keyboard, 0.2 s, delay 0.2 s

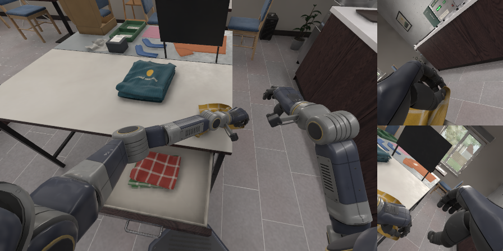R 289 408 407, -2 88 47, -4 -47 88, 52, tips 15 13 125, 21 81 125, 4 80 125, -13 81 122, -28 83 109. L 257 604 476, 38 90 22, -77 44 -45, 0, tips 16 -47 121, 22 -60 125, 4 -54 123, -12 -54 121, -28 -56 109. Base. Head 5 52. Camera 1430, 0 79 61, 100 0 0

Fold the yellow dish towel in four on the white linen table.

L> d8 r5 w4 z19 thumb -1 14 2 index 0 -8 1 middle 0 -6 1 ring 0 -5 0 little 0 -4 0
